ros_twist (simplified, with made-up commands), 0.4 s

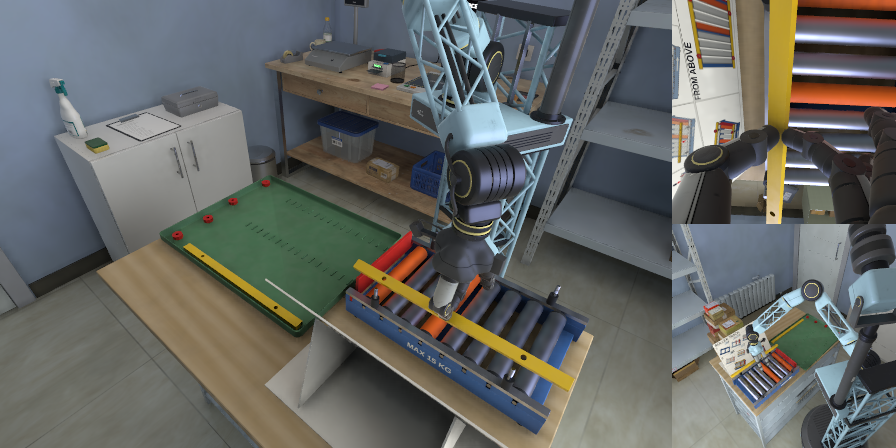R 479 558 158, 1 1 -100, -89 -45 -2, 1, tips 0 -17 174, 30 97 176, 0 7 174, -30 103 173. Base. Camera 860 930 715, -30 -74 -60, -93 38 0

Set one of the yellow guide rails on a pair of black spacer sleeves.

twist: {linear: {x: -0.088, y: 0.058, z: -0.087}, angular: {x: -0.02, y: 0.03, z: 0.02}}
gripper: {position: 0.000}
thumb: {thumb_x: 0.000, thumb_y: 0.000, thumb_z: 0.000}
index: {index_x: 0.000, index_y: 0.000, index_z: 0.000}
middle: {middle_x: 0.000, middle_y: 0.000, middle_z: 0.000}
ring: {ring_x: 0.000, ring_y: 0.000, ring_z: 0.000}
cmd_vel: {linear: {x: 0.000, y: 0.000}, angular: {z: 0.000}}
